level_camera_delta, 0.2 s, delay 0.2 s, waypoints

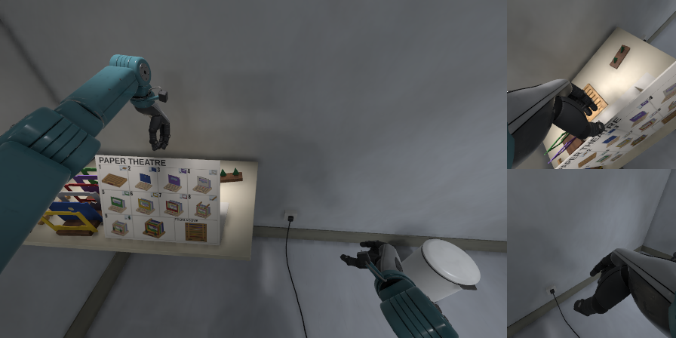R 271 497 238, -30 77 57, 88 -1 48, 38, tips 15 10 125, 15 83 125, 6 43 74. L -308 350 517, -12 87 -48, -6 -49 -87, 26, tips 15 -26 125, 21 -67 125, 4 -67 125. Base. Camera 1425, 0 66 75, 100 0 0

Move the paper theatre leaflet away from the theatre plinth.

R500501500500500500501t500500500i500500500m500500500 L497508489500500500499t500500500i500500501 B500500500
